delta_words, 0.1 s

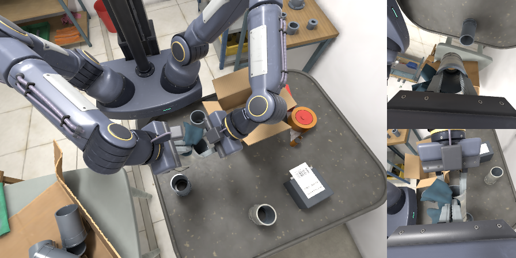R -46 501 169, 50 82 28, 33 11 -94, 3. L -15 541 179, -68 71 -16, 38 16 -91, 38. Base. Camera 867, -5 91 40, 100 5 0

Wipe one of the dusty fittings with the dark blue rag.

R right 3 down 5 near 4 tipaway 2 ccw 1 tipleft 1 close 3 L left 4 up 3 away 1 tipnear 19 cw 20 tipright 4 open 13 B500500500
